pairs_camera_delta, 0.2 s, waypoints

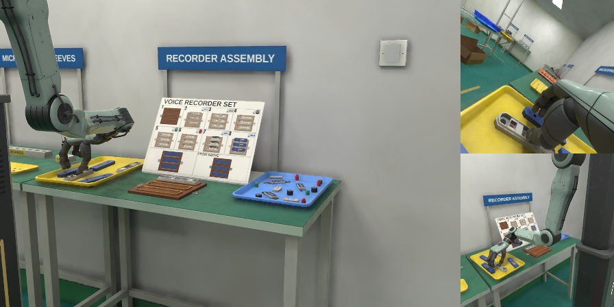R -561 50 1608, -32 90 28, -89 -39 22, 36, tips 19 29 149, 30 83 150, 8 84 150, -13 48 80. Base. Camera 399, 1 -98 -19

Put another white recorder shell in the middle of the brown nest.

position x=+10 y=+0 z=-4 rotation rx=-0.1 ry=+0.0 rz=-0.1 grip=-1 thumb thumb_x=+0 thumb_y=+1 thumb_z=+0 index index_x=+0 index_y=+0 index_z=+0 middle middle_x=+0 middle_y=+0 middle_z=+0 ring ring_x=+0 ring_y=+0 ring_z=+0
